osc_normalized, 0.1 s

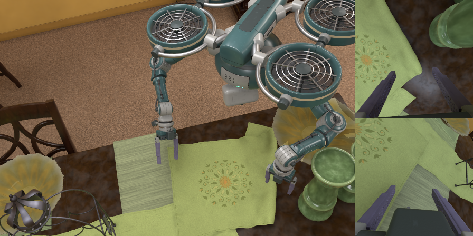R 445 -160 125, 57 33 -75, 81 -37 45, 80. L 356 316 209, 0 0 -100, 0 100 0, 80. Camera 976 459 1510, -43 -41 -80, -56 82 -12

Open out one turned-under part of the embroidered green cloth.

[-0.097, -0.084, -0.059, 0.022, 0.168, -0.143, -1.00, 0.000, 0.000, 0.000, 0.000, 0.000, 0.000, -1.00]
